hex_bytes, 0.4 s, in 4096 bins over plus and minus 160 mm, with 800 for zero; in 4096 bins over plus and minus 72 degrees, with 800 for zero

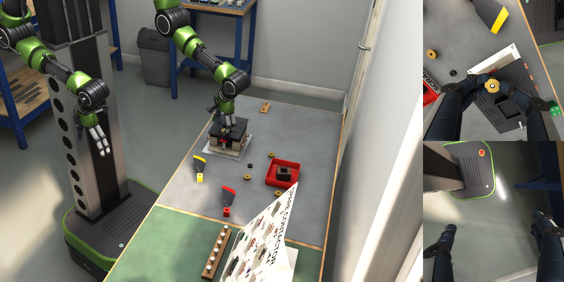R -408 844 1146, 2 100 -4, 77 -4 -64, 126, tips 0 -75 146, 12 74 147, -12 74 147. L 67 872 1292, 2 100 -5, -57 5 82, 16, tips 0 17 144, 12 -16 146, -12 -16 146. Base. Camera 1732, 1 58 81, 100 -2 0

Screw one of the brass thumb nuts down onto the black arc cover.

8008008008008008000008008008008008008008008008007EC7F78027FF854DADFD7800800800800800800800800800800800800
